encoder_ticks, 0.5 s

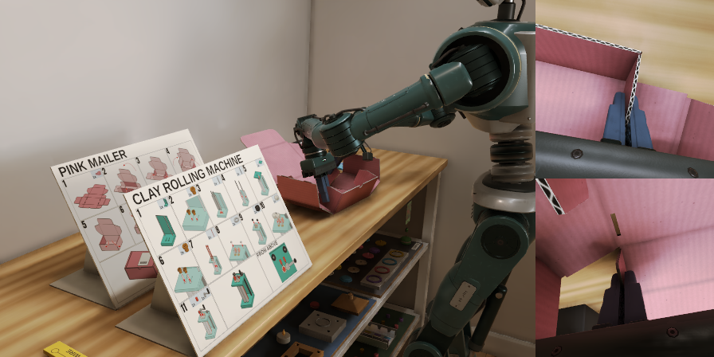R joints 41 30 -66 100 20 -81 69, 512 -137 60, 51 -8 -86, 14 99 -1, 2. L joints 58 18 -77 73 74 -97 46, 429 88 46, -33 5 -94, 13 99 0, 2. Torso joints 467. Base. Camera -160 1498 570, 46 -84 -30, -87 -49 2
2519,2394,1302,3181,2279,1129,2833,2,2705,2252,1176,2880,2889,940,2570,2,467,0,0,2048

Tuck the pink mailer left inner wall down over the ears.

2486,2405,1274,3221,2160,1147,2885,4,2663,2381,1150,3191,2696,1051,2742,28,467,0,0,2048
